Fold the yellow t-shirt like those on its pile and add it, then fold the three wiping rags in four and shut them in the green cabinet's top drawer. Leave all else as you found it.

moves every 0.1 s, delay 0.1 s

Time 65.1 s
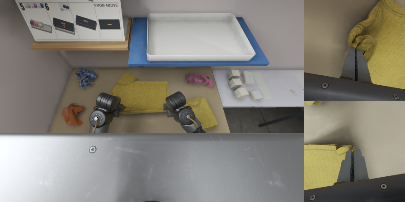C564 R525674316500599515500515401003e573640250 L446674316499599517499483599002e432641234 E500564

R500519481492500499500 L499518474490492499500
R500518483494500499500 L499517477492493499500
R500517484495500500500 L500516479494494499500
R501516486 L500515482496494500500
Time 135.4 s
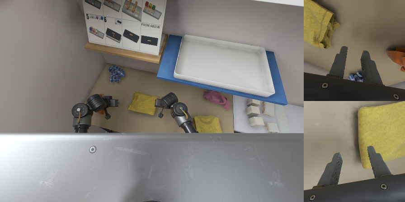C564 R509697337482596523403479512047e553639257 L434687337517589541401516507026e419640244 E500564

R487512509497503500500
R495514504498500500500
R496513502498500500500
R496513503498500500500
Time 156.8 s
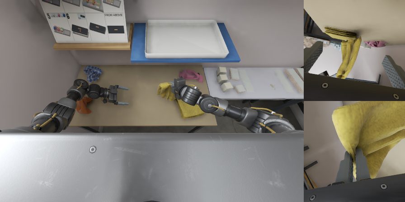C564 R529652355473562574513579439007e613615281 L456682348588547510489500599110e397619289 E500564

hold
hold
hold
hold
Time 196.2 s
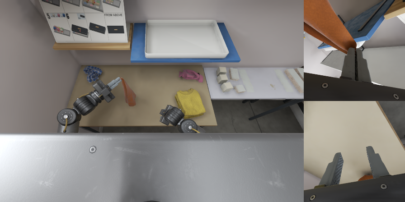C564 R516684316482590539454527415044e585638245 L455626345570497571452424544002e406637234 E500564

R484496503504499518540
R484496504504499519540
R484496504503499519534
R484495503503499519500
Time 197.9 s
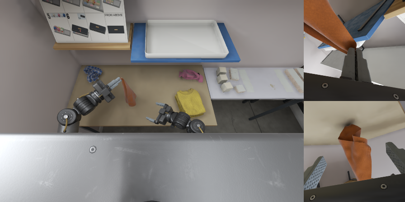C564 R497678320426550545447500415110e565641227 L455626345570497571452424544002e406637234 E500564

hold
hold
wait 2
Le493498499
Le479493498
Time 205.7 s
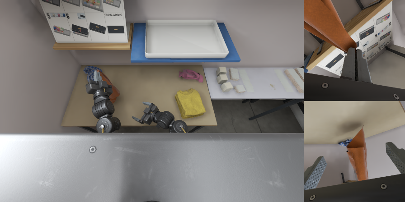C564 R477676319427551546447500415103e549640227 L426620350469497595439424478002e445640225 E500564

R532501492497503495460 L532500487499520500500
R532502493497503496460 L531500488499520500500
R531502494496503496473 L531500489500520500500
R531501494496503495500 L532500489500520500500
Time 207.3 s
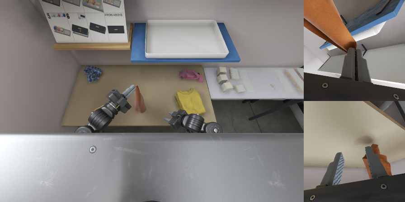C564 R524678310454579541433499426040e576639221 L479621329564502577450424543002e399634224 E500564

R527502495491504491500 L548507478498519502500
R519502496494503493500e521498521 L530512490496512502500
L511516503494505503500
R501501499 L499519511493500503500
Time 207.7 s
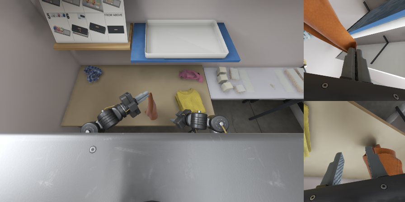C564 R533678308465587535429500429040e585638229 L494626322578507563462426555002e399635232 E500564

L496519513493498504500
L496520513493497503500
L497520514492497503500
R500501501499501500500 L496521517493497503500
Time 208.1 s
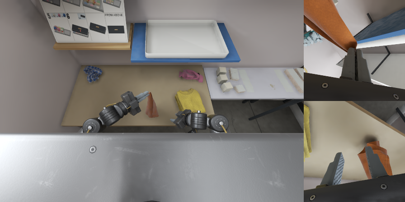C564 R533678308465587535429500429040e585638230 L493632327576514564463429560002e400635235 E500564

R499501501498503499500e504500507 L494521519493497503500
L494515514
hold
hold
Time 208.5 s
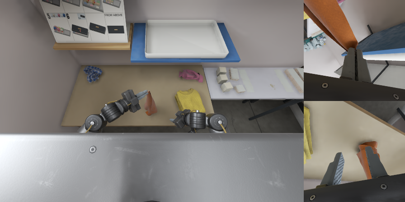C564 R533679308467588534428500431040e586638231 L491639333573521565463433564002e400635239 E500564

hold
hold
hold
R500500501
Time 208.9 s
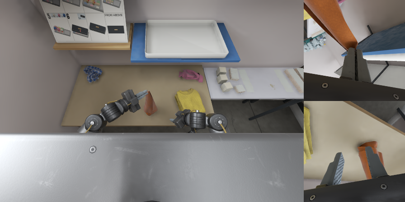C564 R533679308467588535428500431040e586638232 L491639333573521565463432564002e400635240 E500564

hold
L499505504498499500500
R500500500499502499500e504500506 L496513512496497501500
R499501501498503498500e506499511 L493520519494496501500
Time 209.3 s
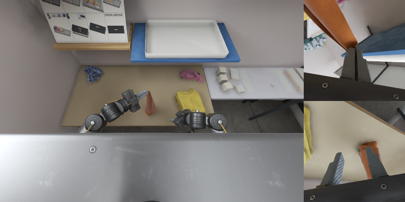C564 R533679308467588535428500431040e586638232 L490640334573522565463433565002e400635240 E500564

R499501503498504498500e507499514 L491524522493496502500
R499502503498504498500e505499514 L492524523493496502500
R499501502498504498500e504500515 L492524522493496502500
R498501501497504498500e503499516 L492523521493496501500
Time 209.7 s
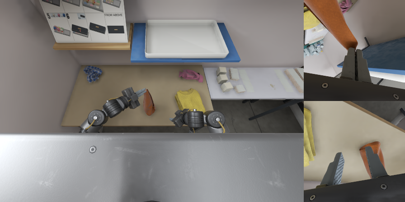C564 R532679309471590534424500435040e589638237 L487650343568530567460439568002e402636245 E500564

R499501501497504498500e503498518 L492524521493496501500
R499502501497504498500e502499518 L492524521493496502500
R499502502498504498500e502500519 L491524522493496502500
R498502501497503498500e502499521 L491523522493495502500
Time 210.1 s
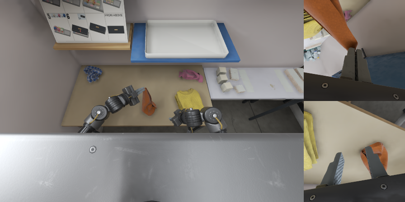C564 R532680309475591532420500439040e589637244 L484659351564537567458444571002e404636251 E500564

R499501501497503498500e503497523 L491524522494495502500
R498502502498504498500e503496522 L492523521494495502500
R497503503498504499500 L491522521494496501500
R496503503498504499500e501498517 L492520520493496500500
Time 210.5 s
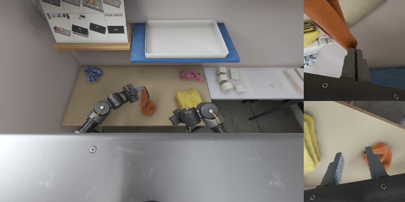C564 R531680310479593531418500443040e590637250 L481666358560543568455448573002e406636255 E500564

R495502504498504499500e501498518 L491520520493495500500
R494503504499504499500e503496518 L491520519494495501500
R494503504499503499500e502496518 L491520520494495501500
R495503503499503499500e502496518 L492519520494495501500
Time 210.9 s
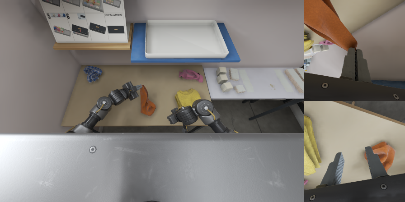C564 R529681311481594530415500447040e590636256 L478674365556548567451454574002e409635261 E500564

R495503503498504500500e501495519 L492519520494495501500
R495503504498504500500e501495519 L491520519494495501500
R495503504498504499500e501494520 L491520519494496501500
R494503503499503499500e501493521 L492519520494495500500
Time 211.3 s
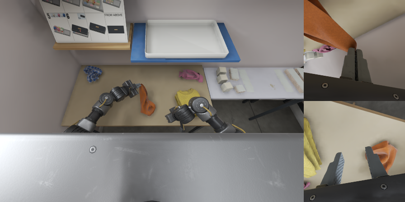C564 R527682313483594529413499451040e591634263 L475681373551554567447459574002e413635268 E500564

R494503503499504499500e501493521 L491520520494495501500
R495503504499504500500e500493521 L491520520494495501500
R495502504498504500500e498493520 L491519520494495501500
R496502503e498494516 L493516515495496500500
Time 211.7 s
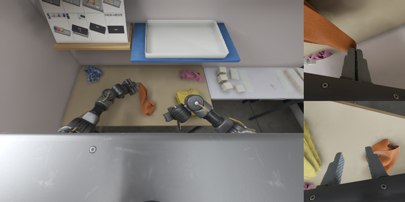C564 R525684314486595529410500456040e591631271 L472689380547559565443464574002e417632276 E500564

R498501502499501499500e498496509 L496508508497498500500
Re500499503
R500500499
L500500499
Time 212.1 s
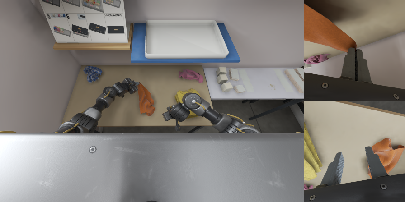C564 R524684315487595528410500457040e590630275 L470692383545562565441467573002e419630281 E500564

hold
hold
R500500500
R500500500500500500460
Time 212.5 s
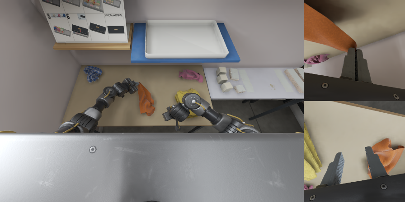C564 R524684315487595528410500457040e590630275 L470692383545562564441467573002e419630281 E500564

R492502503499501500500e494498510
R479506510498501499500e484494526
R468509517497502499500e475489538
R464510520496502499500e470485542
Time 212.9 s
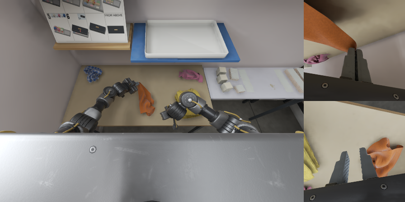C564 R520686317488596526409500458013e588629279 L470692384545562565441466573002e419630282 E500564

R464510520496502499500e467486536
R465509519496502498500e463490527
R465510518497502498500e460493519
R464509518497502499500
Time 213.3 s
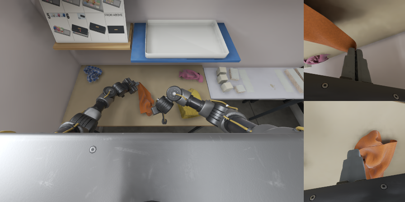C564 R507689324491597522408500461000e576624292 L470692383545562565441467573002e419630281 E500564

R467514516496502499500
R470519514496502499500
R474524511495503498500
R475525510496503498500
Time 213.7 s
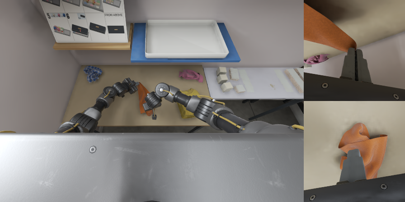C564 R495696330493598517407500463000e561622297 L470692383545562565441467573002e419630281 E500564

R481523507496502499500
R489518504
R497514501
R500513499
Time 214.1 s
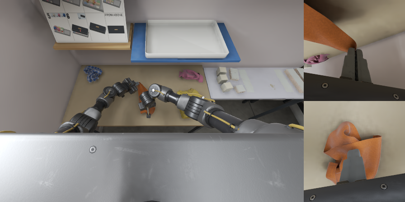C564 R488704333495599512406500465000e550619299 L470692383545562565441467573002e420630281 E500564

R501514499
R500513499
R500513500
R500513500
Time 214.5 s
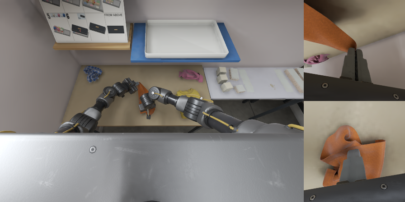C564 R488709332495599513406500465000e548619298 L470692383545562565441467573002e419630281 E500564

R503510501
R506505501
R509501501
R511500501
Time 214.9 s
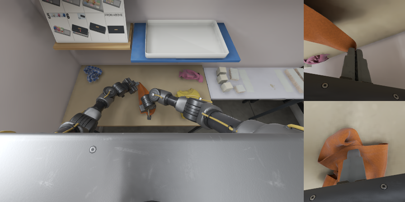C564 R490712333495599513406499465000e549620298 L470692383545562565441467573002e419630281 E500564

R511501501
R510501501
R510500501
R510500501
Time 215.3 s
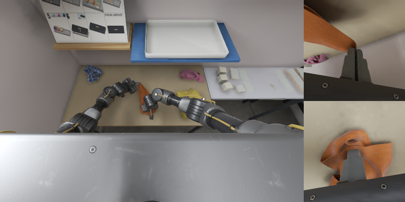C564 R493712333495599513406499465000e552620298 L470692383545562565441467573002e419630281 E500564

R510500501
R510500502
R510500502
R510501501
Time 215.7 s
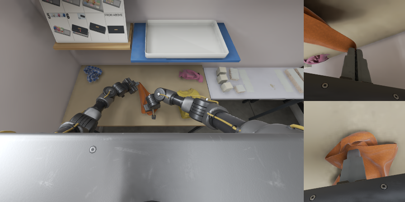C564 R497712334495599513406499465000e556621298 L470692383545562565441467573002e419630281 E500564

R509501501
R510501501
R510500501
R511500501
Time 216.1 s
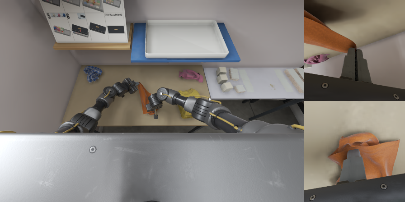C564 R501712334495599513406499465000e559621298 L470692383545562565441467573002e419630281 E500564

R508497501
R504491500
R500486499
R498483499
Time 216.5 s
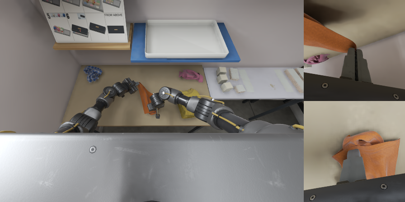C564 R503710334495599513406499465000e561621297 L470692383545562565441467573002e419630281 E500564

R499487499
hold
hold
hold
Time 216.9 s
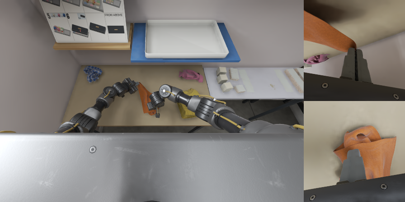C564 R503706334495599513406500465000e563621298 L470692383545562565441467573002e419630281 E500564

R493493496500500500538
R486485492
R480479489
R480480489e485499500
R478485488501503500500e483500498
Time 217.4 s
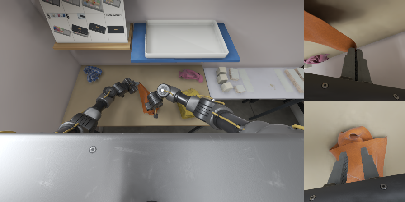C564 R499701332495599513406499465031e560622297 L470692383545562565441467573002e419630281 E500564

R476490488502505500500
R474493486502507500500
R475493487502506501500
R482495491502504501500
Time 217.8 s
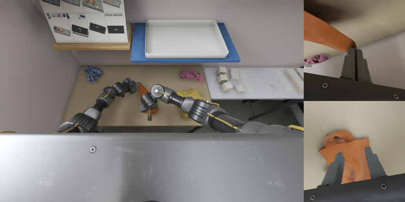C564 R490697327495599515405500470038e554622295 L470692383545562565441467573002e419630281 E500564

hold
hold
hold
hold
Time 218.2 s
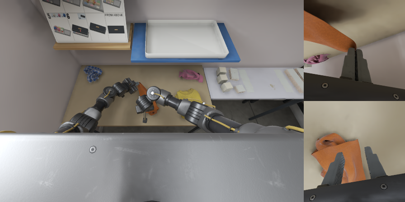C564 R485696325495598517404500474038e551623294 L470692383545562565441467573002e419630281 E500564

hold
R498511504505501500487
R496523508510501500500
R496531510513501500500
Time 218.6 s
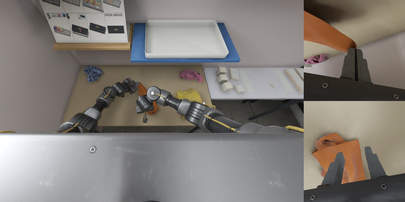C564 R485696325495598518403500474038e551623294 L470692383545562565441467573002e419630281 E500564

R496529511513501501500
R498523509509501501500
R499515506505500501500
R499511503
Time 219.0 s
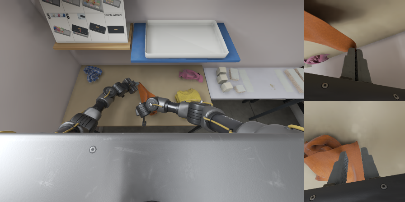C564 R484708329495594533403504476025e551622295 L470692383545562565441467573002e419630281 E500564

R500510502
R500510503
R501509503
hold
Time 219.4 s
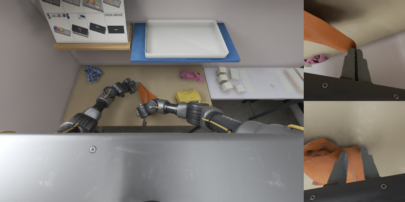C564 R484712331495594534403504476025e549622295 L470692383545562565441467573002e419630281 E500564

R500502500
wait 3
R500502500500500500497
hold
R501502500
hold
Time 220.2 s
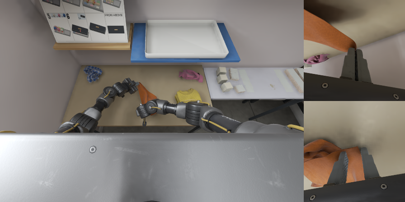C564 R484712331495594535403504476025e549622295 L470692384545562565441467573002e419630281 E500564

hold
hold
R501502500499500500496
R500502500499500501497
hold
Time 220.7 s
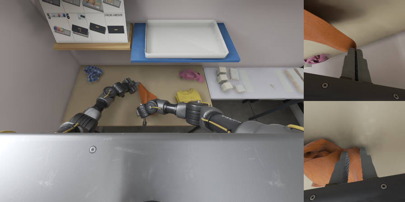C564 R484712331495594534403504476019e549622295 L470692383545562565441467573002e419630281 E500564

R499502499500500501497
R499502499500500500500
R499502499500500500497
hold
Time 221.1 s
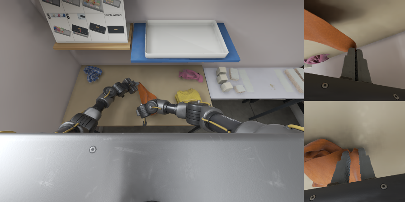C564 R484712331495594534403504476014e549622295 L470692383545562565441467573002e419630281 E500564

R499502499499500501497
hold
R500502499500500500497
R500502499500500500500
